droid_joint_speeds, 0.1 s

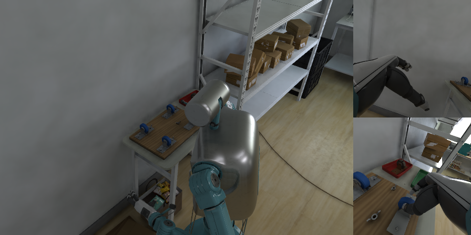R joints -25 35 33 133 4 -103 113, 279 -563 108, 37 -16 -92, -40 -92 0, 19, tips 15 23 124, 15 70 125, 6 43 74. L joints -31 33 9 135 90 -21 -8, 362 183 162, 33 -82 -47, -91 -13 -40, 96, tips 15 12 123, 21 -106 124, 4 -106 125. Torso joints 265. Base. Camera 12 957 1316, 19 -76 -63, -97 -24 0

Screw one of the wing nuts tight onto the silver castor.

[-0.38, 0.50, 0.69, -0.47, 1.06, 0.83, -1.43, 0.84, 0.001, 0.013, 0.000, 0.001, -0.010, 0.001, 0.000, 0.000, 0.000, 0.00, 0.01, 0.01, 0.00, 0.01, 0.00, 0.00, 0.00, 0.000, 0.000, 0.000, 0.000, 0.000, 0.000, 0.000, 0.000, 0.000, -0.003, 0.000, 0.000, 0.00]
